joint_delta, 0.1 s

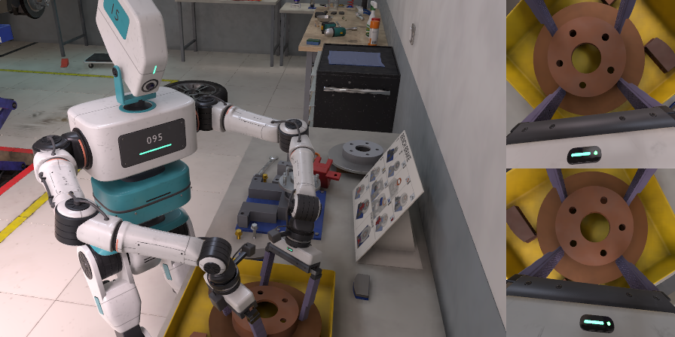R joints 88 16 -100 60 -74 68 -48, 587 -40 45, 1 29 -96, 100 -3 1, 128. L joints 89 23 -101 66 -74 67 -46, 584 88 45, 3 -28 -96, -100 -8 0, 128. Torso joints 356. Base. Camera 1226 -561 909, -67 57 -47, 65 76 0

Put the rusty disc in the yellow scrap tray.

R489502520521514458505500 L489504519522514460503498 T501
